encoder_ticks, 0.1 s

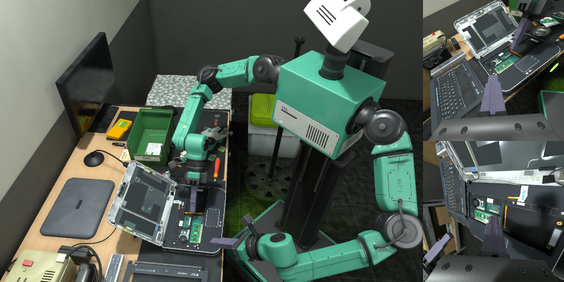R joints 24 64 -50 102 -110 38 75, 451 -151 60, 43 40 -81, -60 -54 -59, 0. L joints 37 44 -63 82 -70 36 -83, 492 11 104, 28 -77 -58, -96 -22 -17, 0. Torso joints 771. Camera 821 357 963, -49 -55 -68, -75 66 1
2317,2778,1475,3205,800,2478,2896,0,2472,2546,1329,2976,1249,2461,1108,0,771

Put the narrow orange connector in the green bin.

2311,2770,1471,3192,798,2468,2887,0,2472,2546,1329,2975,1249,2461,1108,0,771
